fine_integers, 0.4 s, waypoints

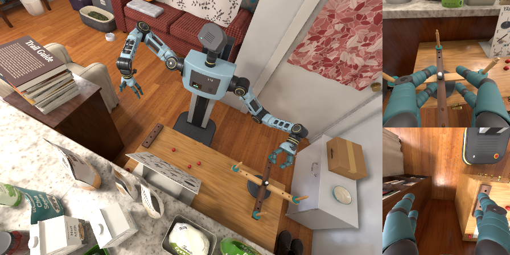R 322 -426 931, 0 0 -100, 0 100 0, 112, tips 19 -66 131, 19 66 131, -19 66 131, -19 -66 131. L 435 579 929, 80 -19 -57, -22 -97 1, 33, tips 19 25 131, 19 -25 131, -19 -25 131, -19 25 131. Base. Camera 984 130 1831, -53 -9 -84, -35 93 12
32225,-42593,93146,-9,-31403,-2,11170,1858,-6585,13116,1857,6570,13121,-1857,6570,13121,-1857,-6570,13121,43463,57890,92918,26713,-2960,14024,3339,1859,2486,13082,1857,-2474,13084,-1857,-2478,13082,-1857,2525,13068,0,0,0

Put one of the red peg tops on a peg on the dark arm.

32249,-42592,93138,-9,-31397,-6,11170,1858,-6585,13116,1857,6570,13121,-1857,6570,13121,-1857,-6570,13121,55257,50074,99155,24198,-7814,12846,3347,1823,2515,13086,1857,-2506,13118,-1857,-2510,13117,-1857,2569,13038,-1,1,1
